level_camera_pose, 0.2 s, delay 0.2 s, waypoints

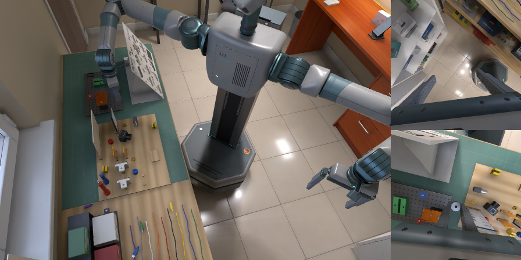R -360 1022 859, 1 100 0, 36 -1 -93, 27. L 519 839 281, 0 100 0, -87 0 48, 128. Base. Camera 1928, 4 84 54, 100 -5 0
R410755465501600500536499407027 L630710320500600500413500548128 B500500500

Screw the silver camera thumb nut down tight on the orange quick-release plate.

R391756470500600500559500419000 L630710320500600500412500548128
